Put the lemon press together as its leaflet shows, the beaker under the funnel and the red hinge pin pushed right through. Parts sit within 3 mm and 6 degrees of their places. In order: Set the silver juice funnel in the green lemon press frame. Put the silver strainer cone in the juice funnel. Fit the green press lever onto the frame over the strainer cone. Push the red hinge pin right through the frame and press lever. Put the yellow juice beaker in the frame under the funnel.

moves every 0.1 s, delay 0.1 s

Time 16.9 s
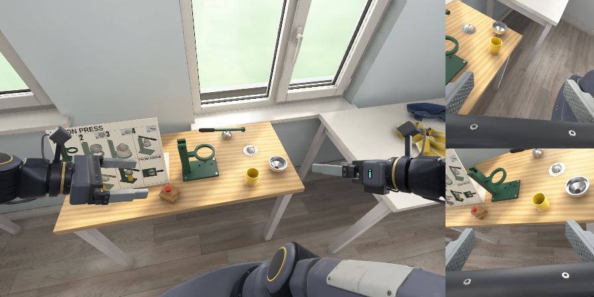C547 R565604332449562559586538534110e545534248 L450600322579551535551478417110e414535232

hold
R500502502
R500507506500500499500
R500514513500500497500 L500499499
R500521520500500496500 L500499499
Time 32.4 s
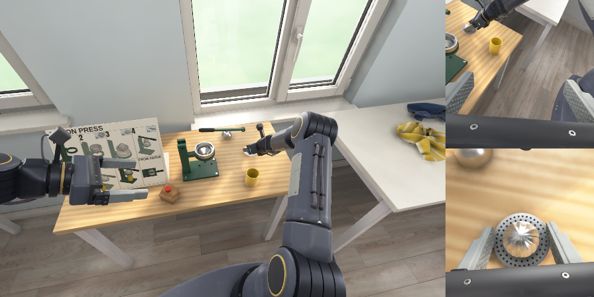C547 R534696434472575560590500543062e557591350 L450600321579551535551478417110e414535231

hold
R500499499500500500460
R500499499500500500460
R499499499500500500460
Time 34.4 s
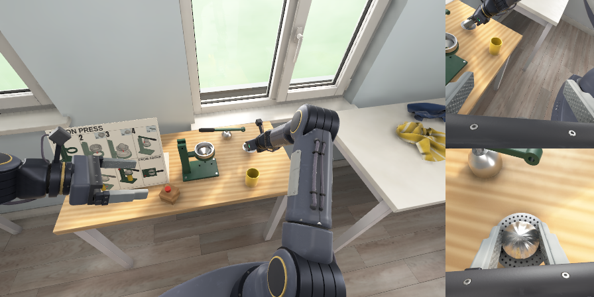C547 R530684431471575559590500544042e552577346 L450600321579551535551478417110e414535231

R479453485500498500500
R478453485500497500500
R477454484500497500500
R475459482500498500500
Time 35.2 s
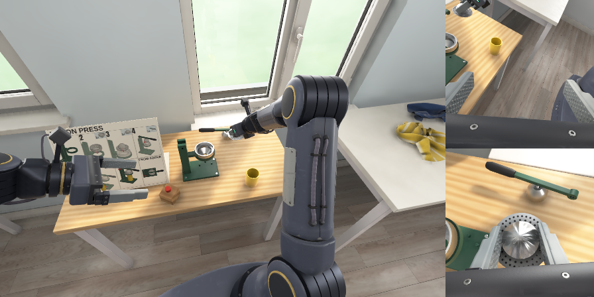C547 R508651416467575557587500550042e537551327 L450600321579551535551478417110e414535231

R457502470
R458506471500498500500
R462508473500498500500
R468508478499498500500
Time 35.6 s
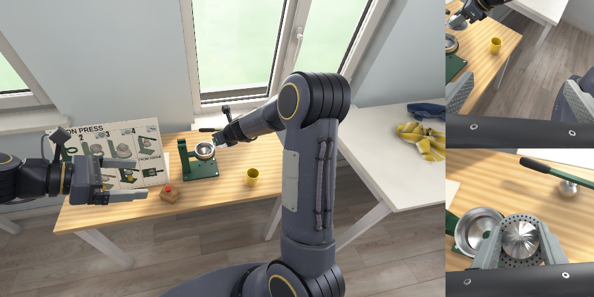C547 R490653404465575556585500553042e537551326 L450600321579551535551478417110e414535231

R476505484500498500500
R485503490
R494502496
R497501499
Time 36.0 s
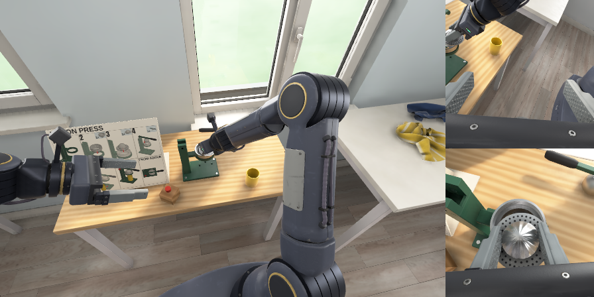C547 R481655399465575555584500554042e537552328 L450600321579551535551478417110e414535231

hold
hold
hold
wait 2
R502499499
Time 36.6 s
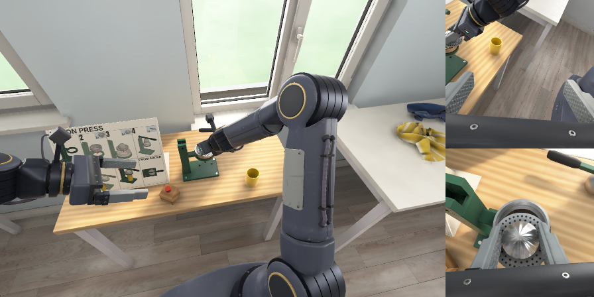C547 R480656399464575555584500554042e537553329 L450600321579551535551478417110e414535231

hold
hold
hold
R499500502
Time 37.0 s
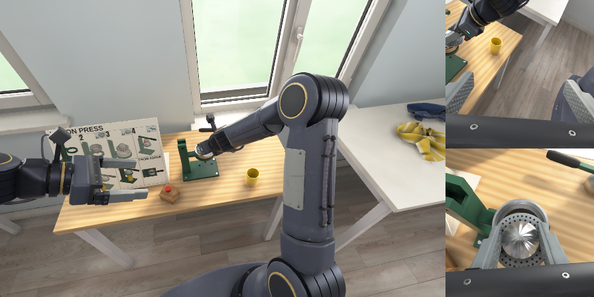C547 R481656399464575555584500554042e537553329 L450600321579551535551478417110e414535231

R497502504
R495503506
R495504508
R495505508
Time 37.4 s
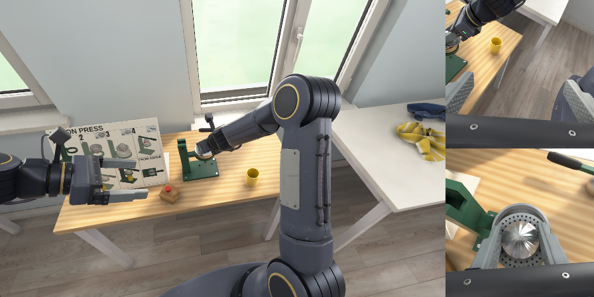C547 R479657402464575555584500554042e534554330 L450600321579551535551478417110e414535231

R495506507
R497507504
R499508502
R500508501
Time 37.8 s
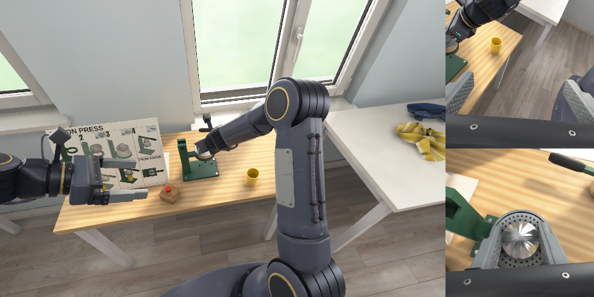C547 R477661404464575555584500554042e533558334 L450600321579551535551478417110e415535231

R500507500
R500504499
R500503498
hold
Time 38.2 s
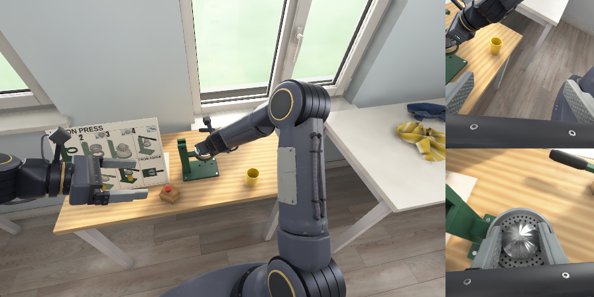C547 R477663404464575556584500554042e536560336 L450600321579551535551478417110e414535231

hold
R501501499499500500511
hold
hold
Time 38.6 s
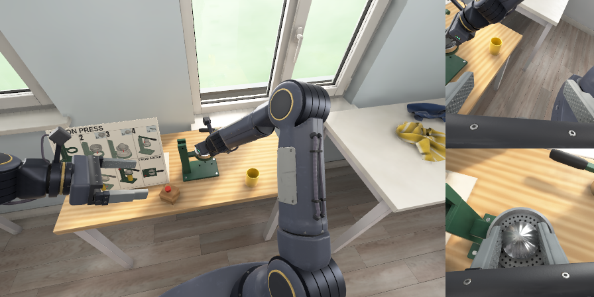C547 R477663405465575555584500554042e535560336 L450600321579551535551478417110e414535231

hold
hold
hold
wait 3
R500497498
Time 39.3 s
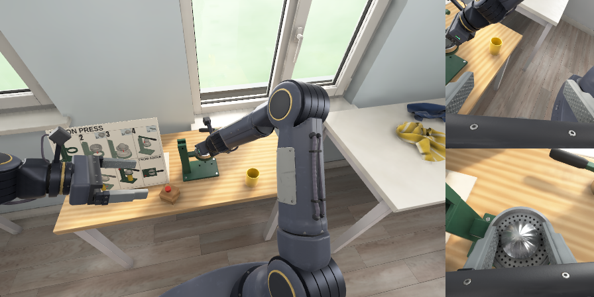C547 R477663404465575555584500554053e535560336 L450600321579551535551478417110e414535231

R501492498
R501484497
R502480496
R502477496501500500500
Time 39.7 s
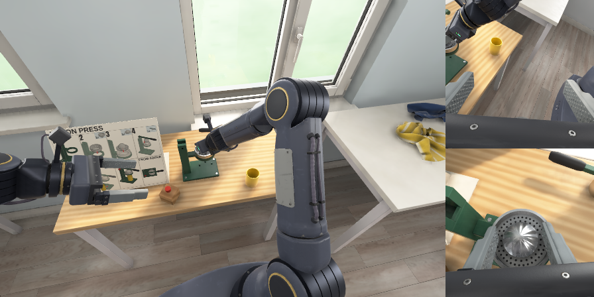C547 R477658403464576555584500554053e530555330 L450600321579551535551478417110e414535231

R502477496
R502480496
R501485497
R502493498
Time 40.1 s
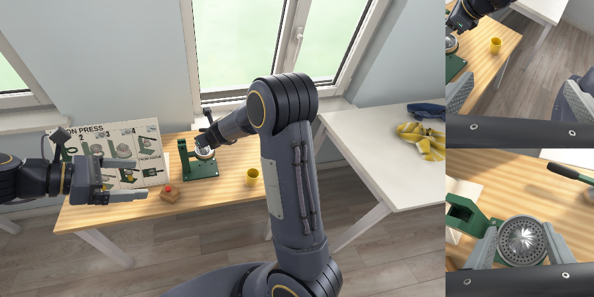C547 R478650402464575556584500554053e520548321 L450600322579551535551478417110e415535231

hold
R501499500
hold
hold
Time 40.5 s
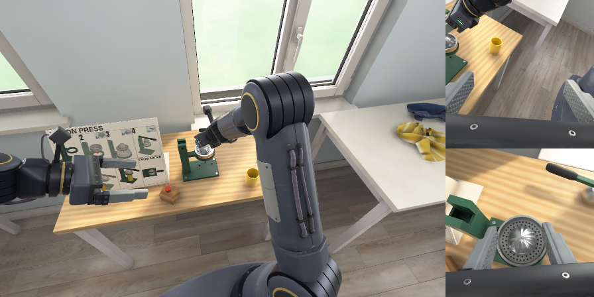C547 R478649402464575556584500554053e519548320 L450600321579551535551478417110e414535231

hold
B502498494
B506493484
B511488473
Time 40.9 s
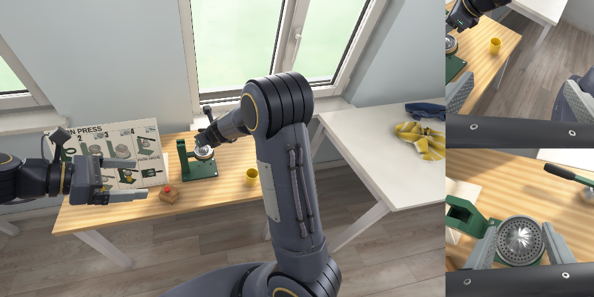C547 R478649403465575556584499554053e519548321 L450600322579550535551478417110e415535232

B516484462
R502500500 B519480452
B522476444
B524472436
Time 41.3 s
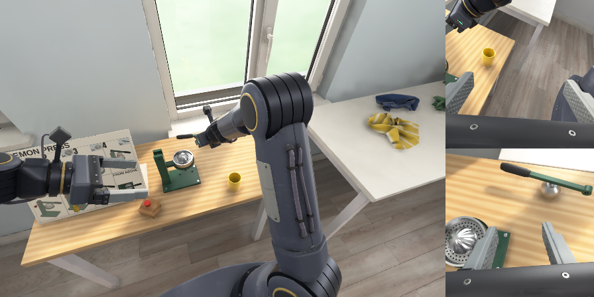C547 R478649403465575556584499554053e519548320 L450600322579550535551478417110e415535232

B526469430
B529466424
B530465422
B530465420
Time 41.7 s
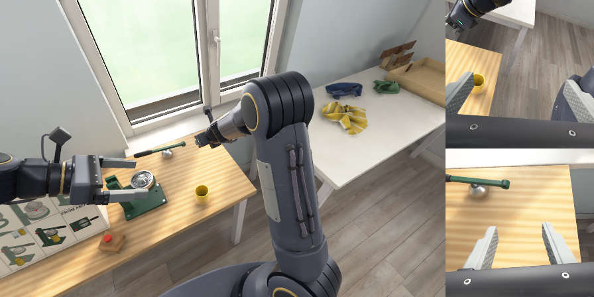C547 R478649402465575556584499554053e519548320 L450600322579551535551478417110e415535231

B529467423
B528467425
B527469429
B525472435
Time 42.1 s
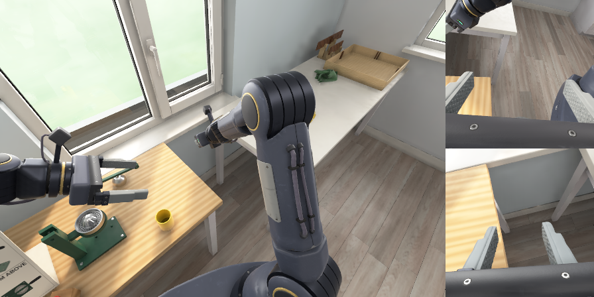C547 R478649402464575556584500554053e519548319 L450600321579551535551478417110e414535231

B522475442
B519479451
B516483460
B511487471
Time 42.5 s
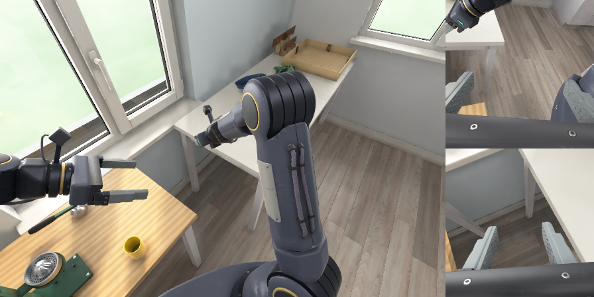C547 R478649402464575556584500554053e519548319 L450600321579551535551478417110e414535230

B507492482
hold
hold
hold
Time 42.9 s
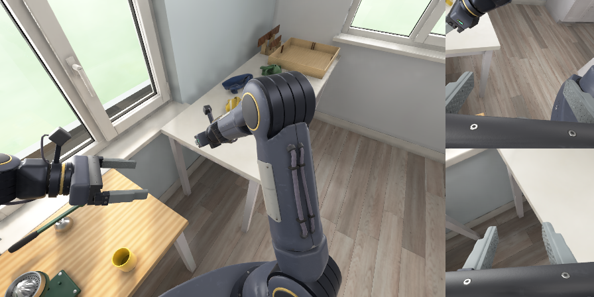C547 R478649402464575556584500554053e519548320 L450600321579551535551478417110e415535231

hold
hold
L496503500500500501460
L489507500500499501460
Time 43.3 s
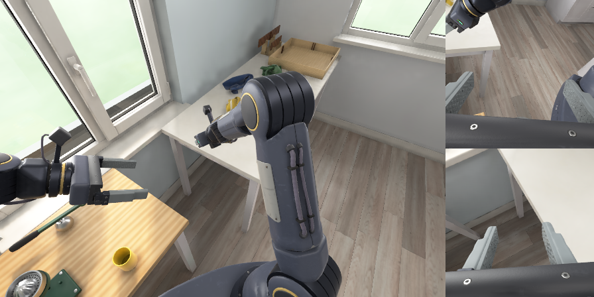C547 R478649402465575556584500554053e519548320 L449600322578551535551478417110e414535231

L480512501500499502460
L472518503500498503500
L464524504499497504460
L460526504499497505467
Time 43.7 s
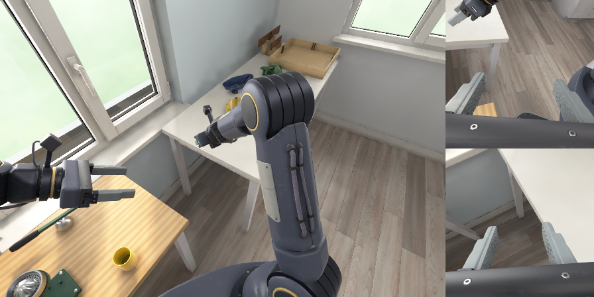C547 R478649402465575556584500554053e519548320 L437608323575554537555480419069e412536236

L457528505500498505500
L456529505500497505500
L456529505499497505500
L456529504499497505500
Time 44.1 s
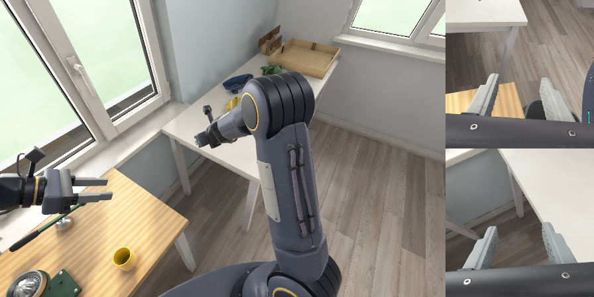C547 R478649402465575556584500554053e519548320 L418620326570560540559483421050e407539246

L456529505500497505500
L457528505500497505500
L456528505499497505500
L455528505499497506500
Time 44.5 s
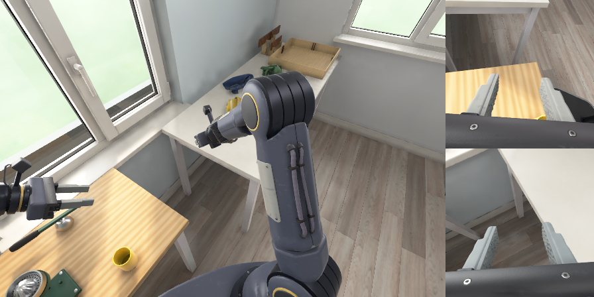C547 R478649402465575556584500554053e519548320 L398633328564565542563487424050e400546257

L457527505500497506500
L456528504500496505500
L455529505500496505500
L456529505499497505500
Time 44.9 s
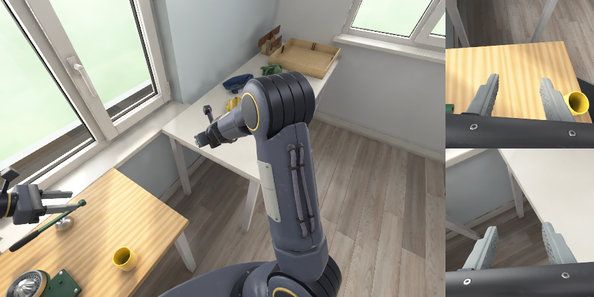C547 R478649402465575556584500554053e519548320 L379646330557569544568491427050e391555265

L457528505499497505500
L457527505500496505500
L455528505500496506500
L457527505500497505500
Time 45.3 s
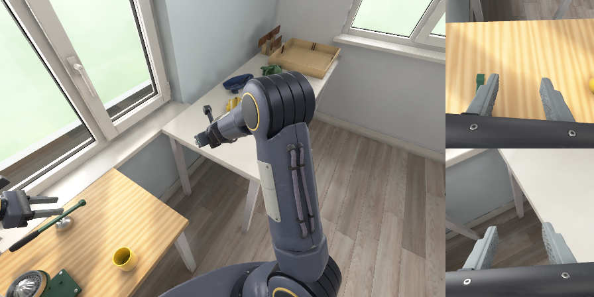C547 R478649402465575556584500554053e519548320 L359658333550574546571496430050e383568271

L461526505500497505500
L466522504500497504500
L475516503500498503500
L484511502500499503500
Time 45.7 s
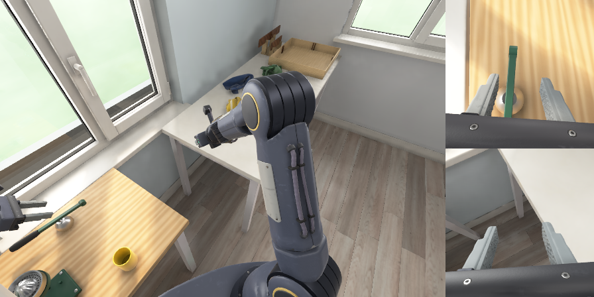C547 R478649402465575556584500554053e520548319 L344669334544576547574499432050e376581275

L492506501500499502500
L498502500
hold
hold
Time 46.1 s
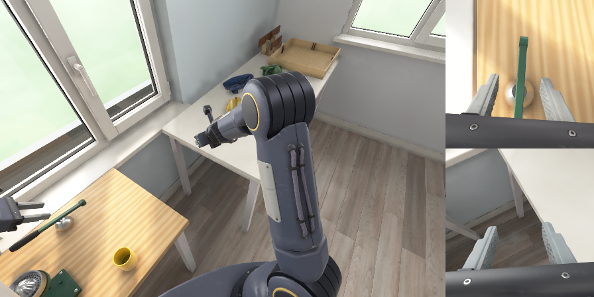C547 R478649402465575556584500554053e519548319 L342671335543577547574500433050e375584275

L501499499
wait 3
L502498500
L503498500
hold
hold
